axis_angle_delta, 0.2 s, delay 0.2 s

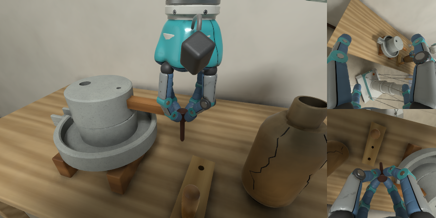R 348 -120 205, 0 0 -100, 92 38 0, 11, tips 0 -11 122, 13 0 123, 0 14 123, -12 0 123. L 412 494 455, 44 -69 -58, 36 -45 82, 126, tips 0 73 123, 73 0 123, 0 -73 123, -73 0 123. Base. Head -18 32. Camera 161 -27 338, 81 -26 -53, -30 -95 0

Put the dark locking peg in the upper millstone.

right position: 5.9 4.6 6.8; rotation: 0.08 0.06 0.99 7.1; gripper: 0.0; thumb: 0.0 1.6 -1.1; index: -2.4 0.0 -1.6; middle: 0.0 -2.6 -1.7; ring: 2.5 0.0 -1.7
left position: 0.0 0.0 0.0; thumb: 0.0 0.0 0.0; index: 0.1 0.0 0.0; middle: 0.0 0.0 0.0; ring: 0.0 0.0 -0.1
base: 0.0 0.0 0.0
head: 0.1 0.0
